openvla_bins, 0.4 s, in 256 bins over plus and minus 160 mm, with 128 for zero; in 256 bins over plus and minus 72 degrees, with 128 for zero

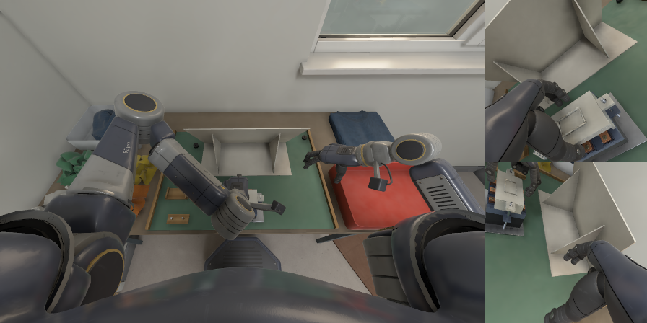R 266 36 548, 0 53 85, -82 -49 31, 90, tips 15 -7 124, 24 97 126, 6 100 125, -10 40 66, -21 39 60. L -3 123 560, 0 53 85, 0 85 -53, 74, tips 15 -2 124, 24 -90 125, 6 -91 125, -10 -41 65, -22 -39 59. Base. Head 0 58. Camera 1472, 0 -53 -85

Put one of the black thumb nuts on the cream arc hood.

142 70 166 128 133 137 139 127 141 128 128 116 128 129 118 128 128 128 128 128 128 128 110 88 97 128 138 144 194 128 128 128 128 128 128 128 128 128 128 128 128 128 128 128 128 128 128 128 128
